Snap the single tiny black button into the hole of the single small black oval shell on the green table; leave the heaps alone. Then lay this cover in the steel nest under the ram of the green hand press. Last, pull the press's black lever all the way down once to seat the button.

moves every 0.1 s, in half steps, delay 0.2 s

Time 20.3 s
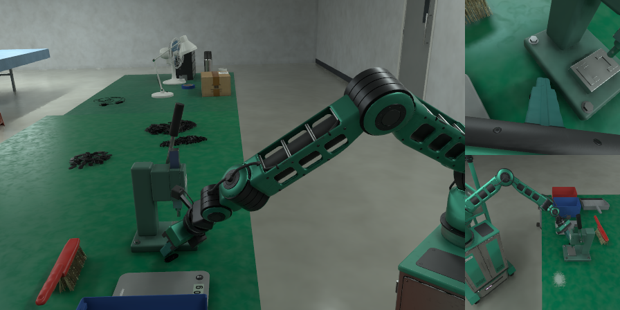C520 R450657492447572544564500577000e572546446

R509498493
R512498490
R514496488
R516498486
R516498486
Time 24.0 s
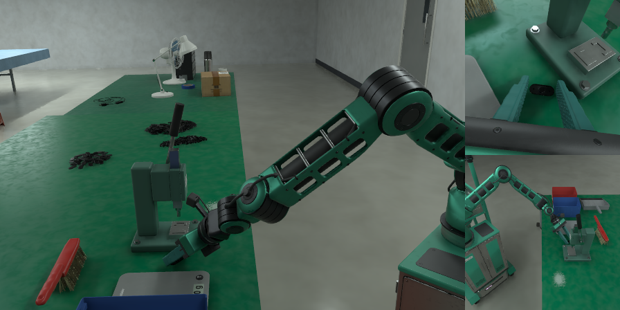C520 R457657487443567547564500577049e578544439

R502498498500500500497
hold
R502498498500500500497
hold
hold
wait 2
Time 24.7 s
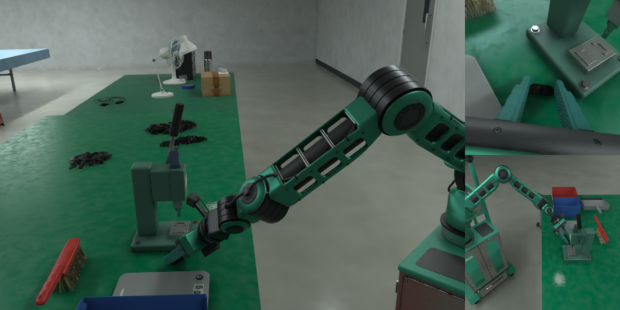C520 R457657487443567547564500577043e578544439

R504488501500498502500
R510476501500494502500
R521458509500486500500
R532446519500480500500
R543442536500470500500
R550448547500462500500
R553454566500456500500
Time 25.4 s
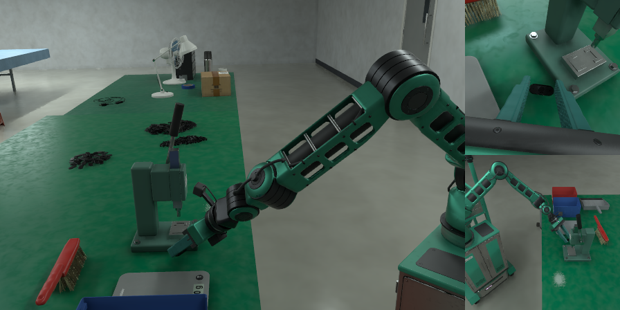C520 R462648490438567540555500584043e585531445

R551468566500454500500
R548478577500454500500e491466606
R537490566498456498500e472490595
R524500558498466498500e451532533
R509504536498476500500e431576458
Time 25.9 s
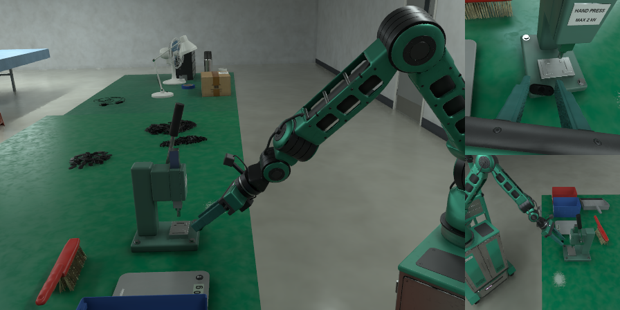C520 R474640506427567515519499598043e590515466

R499506518500482500500e415616415
R497496518500486500500e416628422
R495500509500488500500e426612451
R495500505e445578488
R495504503e460546509
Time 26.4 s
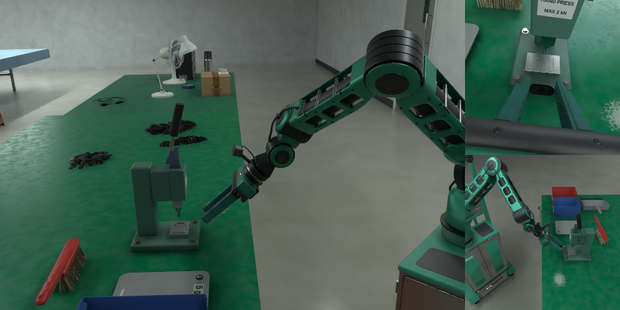C520 R476641515426567501501500600043e578536450

R498500498500498502500
hold
hold
R494498497
R484500498
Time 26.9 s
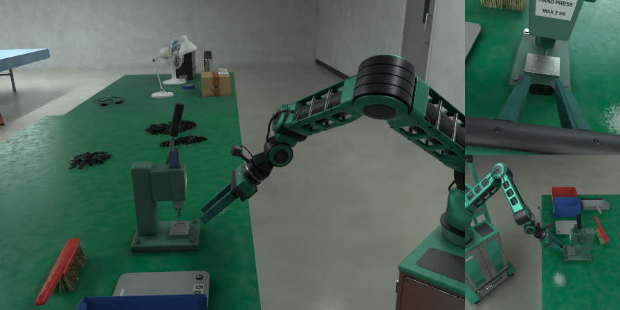C520 R475641515425567499499500600043e576539449

R468502498
R454502498
R446502496
R446502496500498500500
R452506495
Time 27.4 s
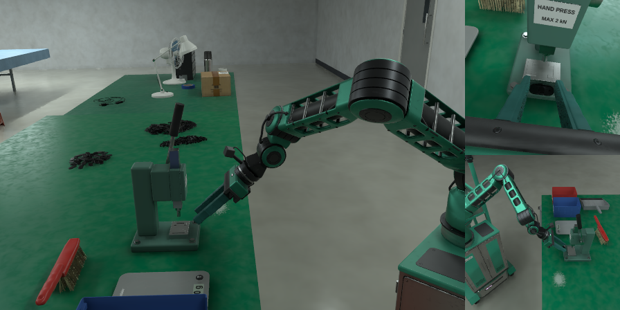C520 R469642515426567499499500600043e573542450

R458506498
R470508496
R484510498
R494510497
hold
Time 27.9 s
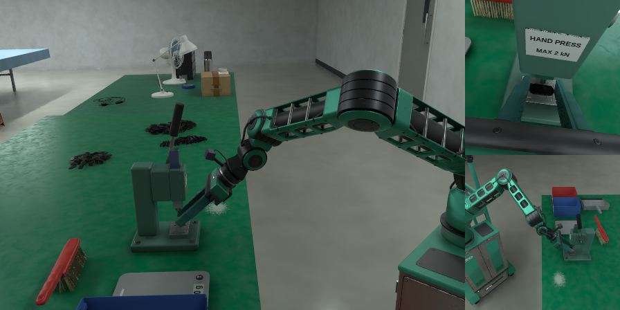C520 R456645514426567498498500600043e568548453

R500500498
Re480526511
hold
hold
R502498498
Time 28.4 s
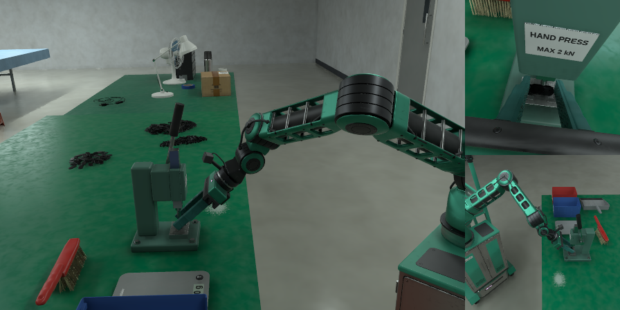C520 R456646514426567498498500600043e568549452

R502500498
R502504498
R502506498
R502506498
hold
R500502498
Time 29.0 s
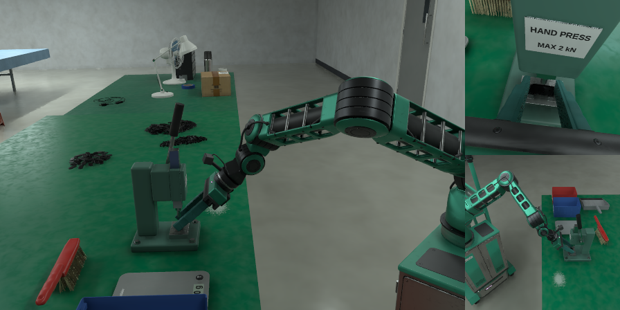C520 R456647514426567498498500600043e567550452

hold
hold
R502500498500500500490
R502496498500500500508
hold
R500496498
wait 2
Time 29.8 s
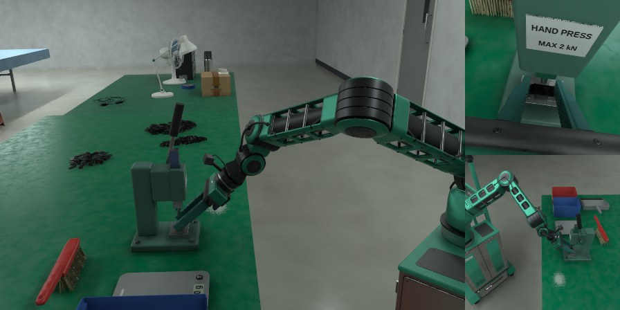C520 R456647514425567498498500600052e567550452

R502494498
R504492499
R512486498
R522482499500500500503
R536480499
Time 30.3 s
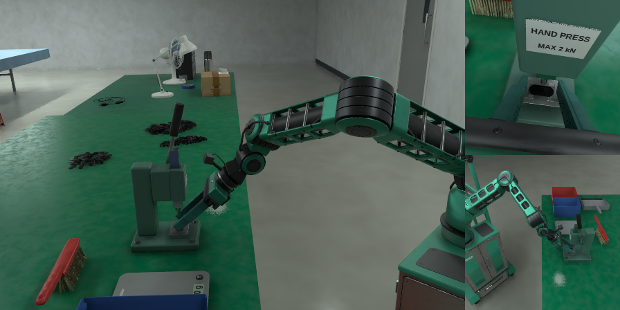C520 R456646514425567498498500600051e568549452

R549482499
R557482496
R557486498
R545488498
R529492498
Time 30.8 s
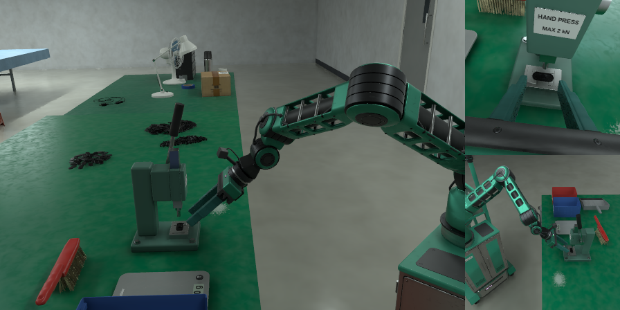C520 R469642514425566498498500600054e574541450

R514492500
R506496499
hold
hold
R505490497500504500503
R509480493500510500500e498510488
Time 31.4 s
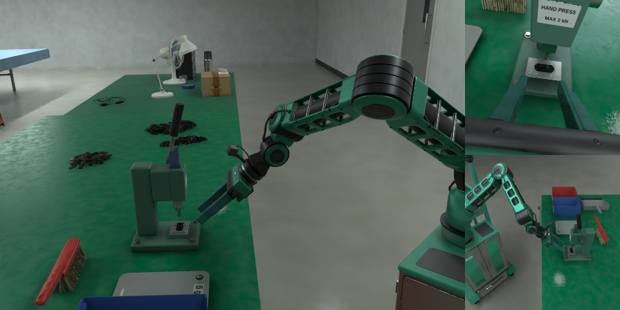C520 R472641514425567498498500600054e575539449

R513464482498522502500e520504460
R512454473496534501500e539498439
R508438459494546503500e558498419
R499428451494554503500e567506412
R490420442493556505500e562514418
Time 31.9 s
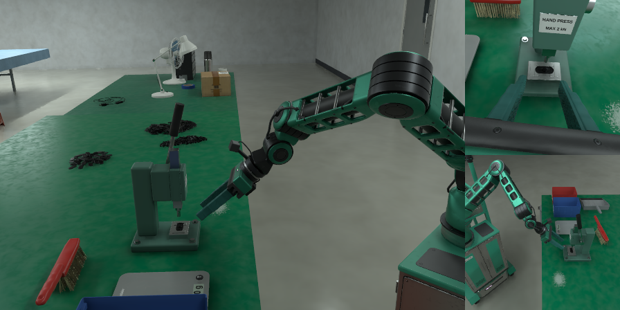C520 R474635512426566507511502599057e583537440

R486416441493558507500
R482412443495558507503
R479406449495558507500
R477400460495558509500
R475394474497558510500
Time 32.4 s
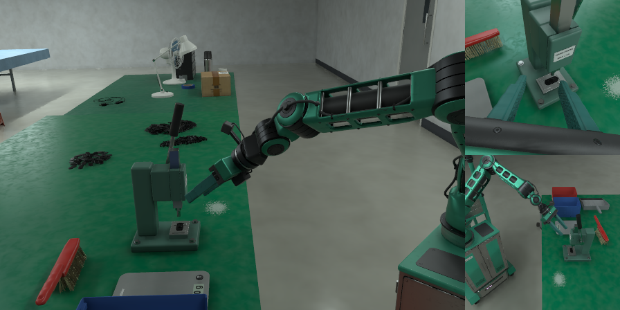C520 R471614497435565539560511580057e604536418

R475396503497554510500
R476392525497552510500
R480400554497546508500
R482414570499540506500
R483430591499534506500
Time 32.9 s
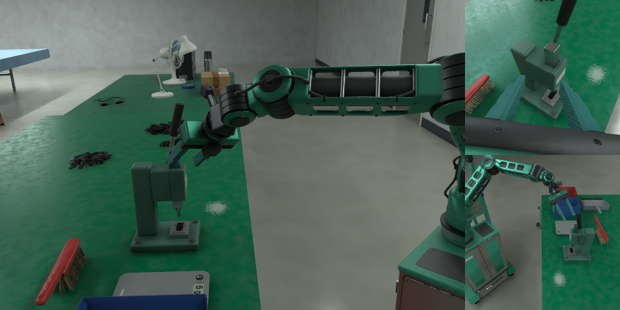C520 R465588497455563563588520542060e596536425

R485448593499526506500
R486464597501520506500
R487480589501514504500
R489496567500508502500
R490504553500504502500
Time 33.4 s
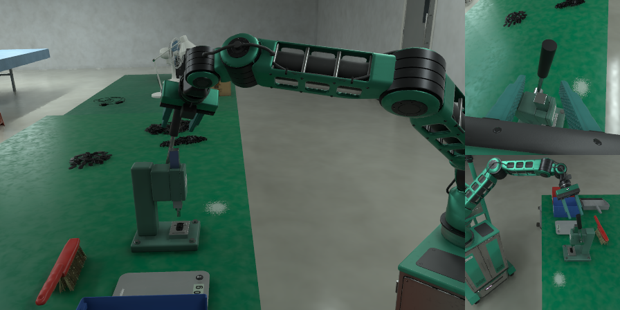C520 R461574518469562572595525520060e584536440

R494508529
R498504516
R499500504
hold
hold
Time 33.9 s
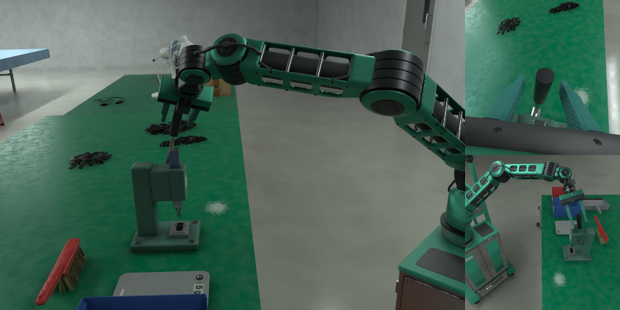C520 R458575530471562573595526516060e578537447

hold
R502498498500502500460
R502498498500502500460
R502498498500500500460
R505498497502500500460
R502498498502500500476
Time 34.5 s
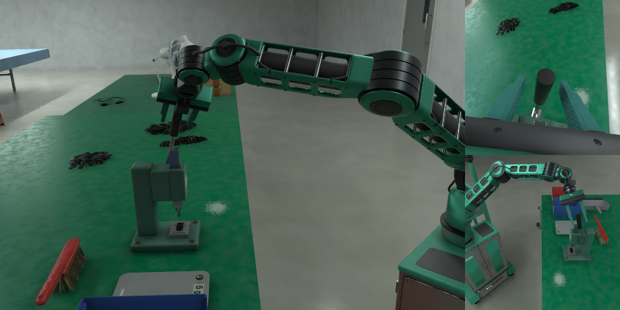C520 R458575530472562573595526515034e578537447

hold
hold
hold
R508500497497502504500
R520504499494508511500
R540514500490522525500
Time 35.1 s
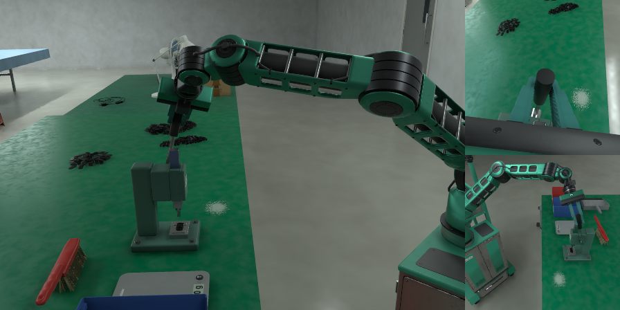C520 R458575530472561574595526515025e578537446

R561524498482536542500
R575538498479546552500
R579550497476552555500
R577562497474554557500
R571570498474550555500
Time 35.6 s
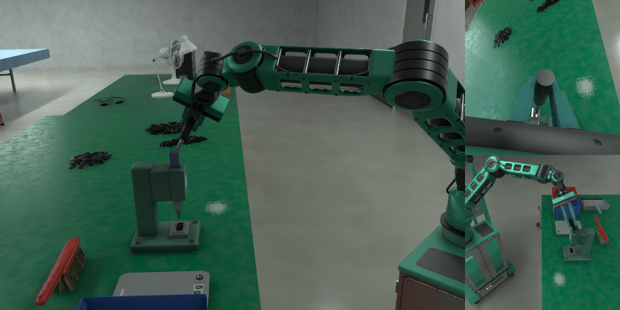C520 R471581531469560574583555489025e591530437

R561578496475548551500
R553586497477546549500e488502510
R545590498477542547500e481510509
R535588497482538540500e468518510
R523572497484530530500e461520517
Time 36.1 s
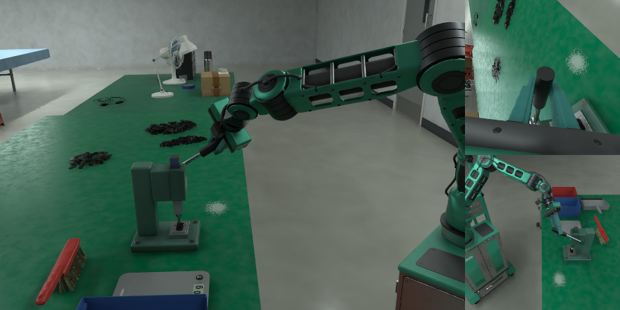C520 R487600531470560574535579450025e599525434

R515556496487522522500
R508538497490516515500
R506530497493514509500
R505524497495510505500
R505518497497508504500
